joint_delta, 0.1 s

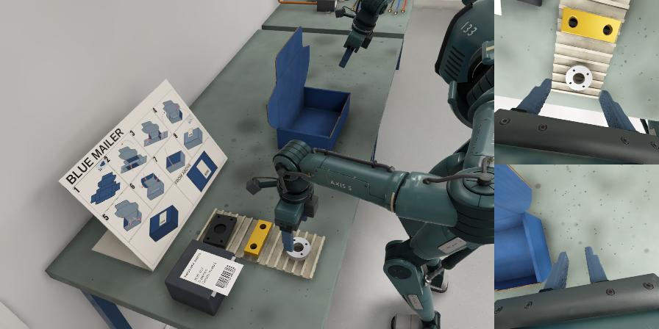R joints 99 57 -101 126 71 -77 73, 439 -212 139, 37 -1 -93, -2 -100 0, 28. L joints 112 87 -120 102 89 -81 14, 379 480 92, 1 1 -100, -2 -100 -1, 79. Torso joints 415. Base. Camera 195 972 773, 37 -65 -67, -91 -40 -11

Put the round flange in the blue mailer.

L487497495499497518502500
